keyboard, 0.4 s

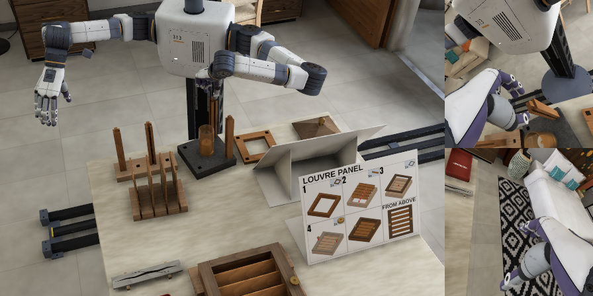R -492 994 1198, 0 100 0, -21 0 -98, 96, tips 15 -12 123, 21 106 124, 4 106 125, -13 107 122, -28 104 102. L -23 1104 1444, -1 100 1, 51 2 -86, 35, tips 15 -22 124, 24 -72 126, 6 -72 125, -10 -40 66, -21 -39 59. Base. Camera 2125, 1 69 72, 100 -2 0

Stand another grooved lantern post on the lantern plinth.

L> a43 r13 s26 q15
